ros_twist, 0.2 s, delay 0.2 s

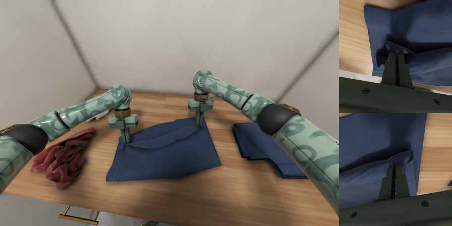R 549 -153 864, -33 -4 -94, 15 -99 -1, 4. L 446 198 852, -47 -1 -88, 1 -100 1, 3. Base. Head 0 46. Camera 171 0 1316, 70 0 -72, 0 -100 0

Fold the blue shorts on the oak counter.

right_twist: {linear: {x: 0.009, y: 0.000, z: -0.007}, angular: {x: 0.00, y: 0.00, z: 0.00}}
right_gripper: {position: 0.002}
left_twist: {linear: {x: 0.007, y: 0.000, z: -0.005}, angular: {x: 0.00, y: 0.02, z: -0.02}}
left_gripper: {position: 0.000}
cmd_vel: {linear: {x: 0.000, y: 0.000}, angular: {z: 0.00}}
head: {pan: 0.00, tilt: 0.00}
